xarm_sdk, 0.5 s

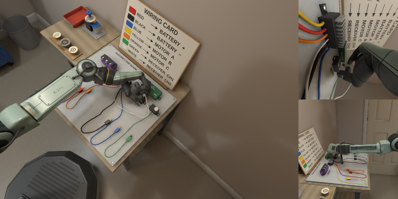R 632 -320 44, -22 -82 -52, 93 -34 15, 0, tips 22 41 128, 25 67 131, 8 54 74, -14 53 66. Base. Camera 315 -431 717, 42 12 -90, 45 -89 9
arm.set_servo_cartesian([632.0, -320.5, 43.5, 164.4, 57.2, 56.6])
arm.set_gripper_position(4)
arm.move_thumb(21.9, 40.8, 128.5)
arm.move_index(24.6, 66.5, 130.6)
arm.move_middle(8.5, 54.3, 74.2)
arm.move_ring(-14.2, 52.5, 66.3)
base.move(0.0, 0.0, 0.0)

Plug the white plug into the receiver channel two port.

arm.set_servo_cartesian([630.7, -321.3, 31.9, 164.4, 57.2, 56.6])
arm.set_gripper_position(0)
arm.move_thumb(24.5, 52.5, 123.4)
arm.move_index(26.7, 55.1, 124.0)
arm.move_ring(-14.2, 52.5, 66.9)
base.move(-0.2, 0.0, 0.0)
